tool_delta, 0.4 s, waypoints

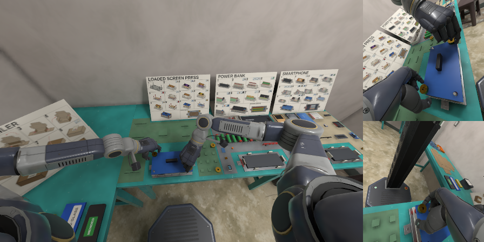R 47 589 224, 0 100 0, -57 0 -82, 25, tips 15 21 125, 15 78 126, 7 44 74, -10 41 66, -21 39 60. L -146 591 276, 0 100 0, -77 0 -64, 26, tips 15 -21 124, 14 -81 126, 6 -44 74, -10 -40 66, -21 -39 59. Base. Camera 666, 0 76 65, 100 0 0

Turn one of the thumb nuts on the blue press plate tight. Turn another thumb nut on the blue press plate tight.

R486479501500500500499t500500500i499496499m500500500r500500500l500500500 L512521500500500500496t500500500i501509499m500500500r500500500l499500500 B500500500
